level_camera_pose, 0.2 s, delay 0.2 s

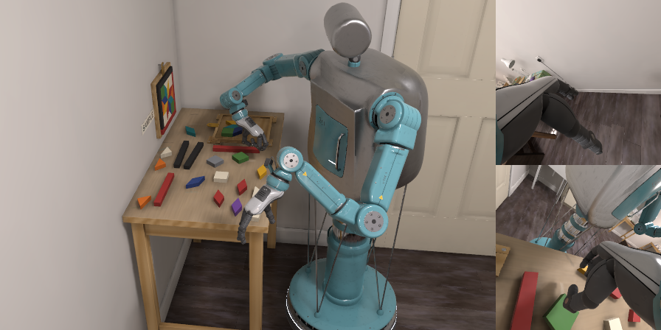R 21 997 1733, -1 100 1, 78 1 -63, 26, tips 16 18 107, 16 75 108, 6 44 74. L 21 903 1119, 0 100 0, 76 0 65, 96, tips 15 12 123, 21 -106 124, 4 -106 125. Base. Camera 1052, 0 53 85, 100 0 0
R505749683499600501578501437026t500500500i500500500m500500500 L505726530500600500576500565096t500500500i500500500m500500500 B500500500

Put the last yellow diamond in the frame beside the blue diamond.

R511754662499600500584501445026
